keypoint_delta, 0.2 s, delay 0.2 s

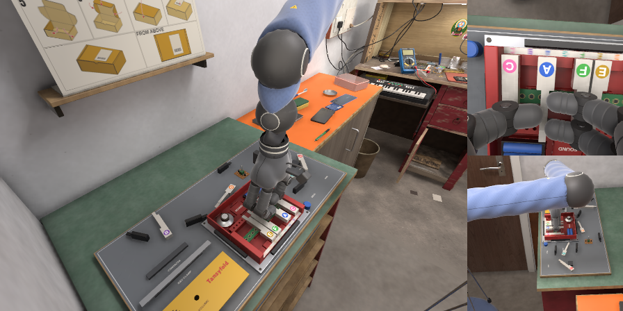R 71 467 396, 0 100 0, -68 0 -74, 2, tips 0 -14 158, 15 10 160, -15 10 160. Camera 524, -3 60 80, 100 4 0

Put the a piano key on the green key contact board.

R499507500498499498504499504t500502498i500498499m500498499
